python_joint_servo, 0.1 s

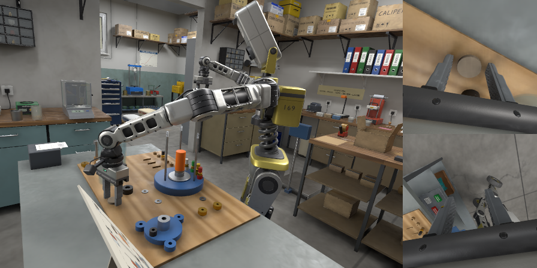R joints 107 70 -87 104 -79 107 -94, 400 -350 1151, 0 0 -100, -76 -65 0, 47. L joints 83 53 -116 48 -71 64 -123, 499 503 874, 0 0 -100, 91 -42 0, 52. Torso joints 484. Base. Camera 109 1113 1301, 18 -95 -26, -97 -21 9
right.servo_j([1.861, 1.220, -1.515, 1.814, -1.386, 1.862, -1.648])
right.gripper.move(0.047)
left.servo_j([1.448, 0.919, -2.030, 0.841, -1.234, 1.110, -2.145])
left.gripper.move(0.052)
torso.move(0.484)
base.move(0.000, 0.000, 0.000)

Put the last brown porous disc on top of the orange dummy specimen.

left.servo_j([1.442, 0.917, -2.029, 0.837, -1.233, 1.105, -2.146])
